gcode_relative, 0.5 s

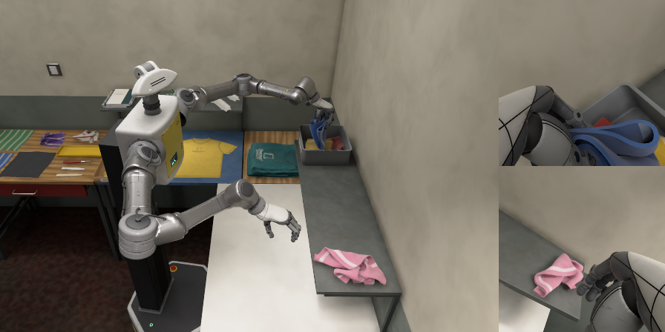R 615 -336 496, 18 0 -98, 98 1 18, 59, tips 12 13 134, 24 88 136, 6 89 135, -11 89 131. L 753 437 488, 2 0 -100, -99 -15 -2, 4, tips 16 -37 135, 30 -55 135, 8 -59 136, -11 -54 130. Base. Camera 649 -1256 1485, -13 79 -61, 99 16 0

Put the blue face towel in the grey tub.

T1 G91 G1 X0.0 Y0.0 Z0.0 A0.0 B0.0 C0.0 S59.1
T2 G91 G1 X-2.2 Y0.3 Z-14.1 A-1.4 B9.2 C-0.1 S0.0
